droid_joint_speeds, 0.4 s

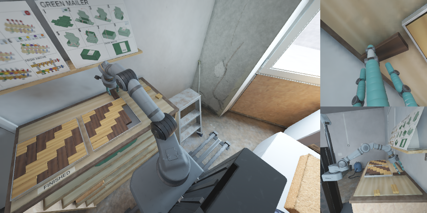R joints 23 -31 53 53 -20 55 86, 821 2 58, 46 -1 -89, -89 0 -46, 64. Torso joints 678. Base. Camera 2 120 659, 52 -41 -75, -62 -79 0

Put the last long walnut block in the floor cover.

[0.01, 0.00, 0.06, 0.01, 0.04, -0.07, 0.01, 0.50, 0.000, 0.000, 0.000, 0.000]
